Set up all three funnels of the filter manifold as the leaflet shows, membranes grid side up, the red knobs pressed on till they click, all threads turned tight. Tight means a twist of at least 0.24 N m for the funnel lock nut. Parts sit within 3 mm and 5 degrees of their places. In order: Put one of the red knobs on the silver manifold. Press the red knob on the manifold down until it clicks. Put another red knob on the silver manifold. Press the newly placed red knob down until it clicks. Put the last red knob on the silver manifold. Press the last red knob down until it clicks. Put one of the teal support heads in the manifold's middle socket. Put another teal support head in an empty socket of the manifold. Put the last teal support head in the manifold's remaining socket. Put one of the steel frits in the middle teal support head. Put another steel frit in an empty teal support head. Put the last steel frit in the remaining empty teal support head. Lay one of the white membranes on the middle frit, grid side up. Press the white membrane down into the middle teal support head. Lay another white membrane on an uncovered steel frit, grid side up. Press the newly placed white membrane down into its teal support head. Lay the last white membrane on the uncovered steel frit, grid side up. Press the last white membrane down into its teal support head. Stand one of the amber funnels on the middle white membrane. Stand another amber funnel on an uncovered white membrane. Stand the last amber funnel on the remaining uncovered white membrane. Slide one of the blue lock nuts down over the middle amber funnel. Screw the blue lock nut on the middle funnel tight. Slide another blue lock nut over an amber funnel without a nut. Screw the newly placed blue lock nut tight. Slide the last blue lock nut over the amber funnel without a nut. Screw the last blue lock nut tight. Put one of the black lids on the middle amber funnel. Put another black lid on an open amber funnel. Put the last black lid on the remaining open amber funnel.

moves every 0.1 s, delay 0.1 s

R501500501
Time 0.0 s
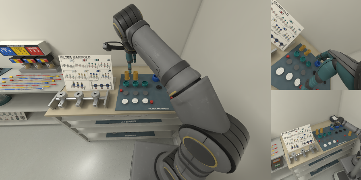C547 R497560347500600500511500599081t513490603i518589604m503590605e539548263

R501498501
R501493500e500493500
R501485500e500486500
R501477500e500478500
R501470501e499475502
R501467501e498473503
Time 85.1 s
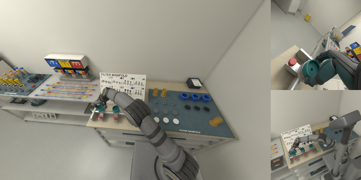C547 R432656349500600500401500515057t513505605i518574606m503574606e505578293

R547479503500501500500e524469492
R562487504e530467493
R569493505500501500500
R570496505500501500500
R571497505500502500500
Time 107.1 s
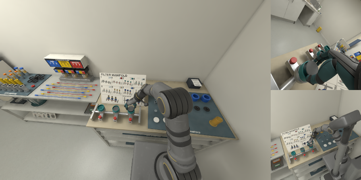C547 R493655345497600500401497486042t512512604i518567606m504566605e533561292

hold
hold
hold
Rt501502500i499499500m500499500
R501499500t500499500i500499500m500499500
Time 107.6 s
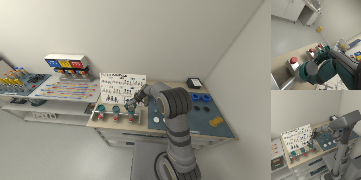C547 R493655345497600500401497486042t512512604i518567606m504566605e533561292

Ri500501500m500501500
Rt500498500i500502500m500502500
R501499500t500498500i500503500m500503500
Rt500496500i500504500m500505500
Rt500493500i500507500m500508500
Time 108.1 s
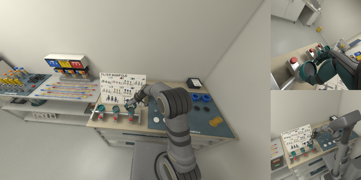C547 R493655345497600500401497486047t513509604i518570606m504568605e533561292

hold
Ri500503499
hold
hold
R501499500
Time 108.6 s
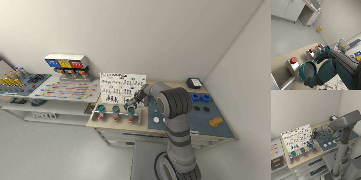C547 R493655345497600500401497486060t512503604i518575605m504575605e533561292

R503493500
R508485500499502500500
R522482502500506500500e506490488
R541486503500512500500e511489486
R558495505500516500500
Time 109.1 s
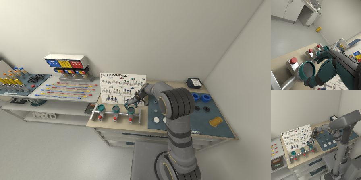C547 R497651345497600499401497489060t513503604i518575605m504575605e535558289

R568504505500519500500
R572510506500520500500
R572515505500521500500
R572516505500521500500
R572517505500521499500
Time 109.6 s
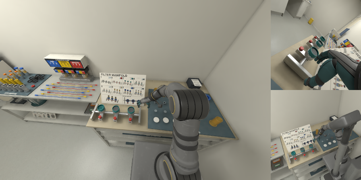C547 R526654348497600501402497519060t513503604i518575605m504575605e543557288

R572516506500521499500
R571516505500521499500
R571516505500520500500e518511515
R571516505500520500500
R571516506500520499500
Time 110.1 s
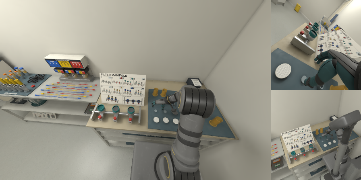C547 R555661350497600501412497547060t513503604i518575605m504575605e551561294

R571516506500521499500
R571517505500521499500
R570518505500521499500
R561520504500518499500
R545521503500513500500
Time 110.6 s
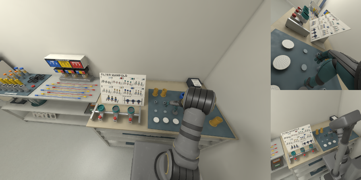C547 R584668353498600502429498570060t513503604i518575605m504575605e562569300

R528518502500508500500
hold
R505505501
hold
hold
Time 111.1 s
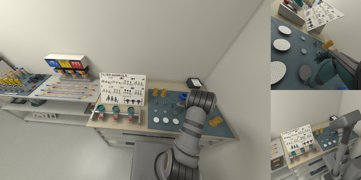C547 R591673353498600502434498575060t513503604i518575605m504575605e566573302

hold
hold
hold
hold
hold
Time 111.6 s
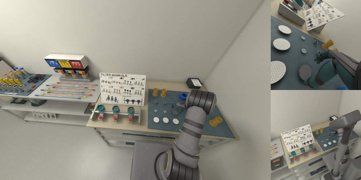C547 R591673353498600502434498575060t513503604i518575605m504575605e566573302

R501509499
R501518498
R501525498e504515510
R501525499
R500518500
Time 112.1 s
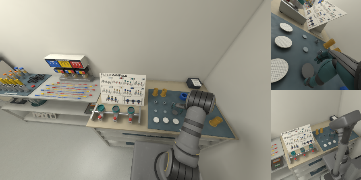C547 R591679353498600502434498575060t513503604i518575605m504575605e567577305

hold
hold
hold
hold
Rt500507500i500494500m500494500
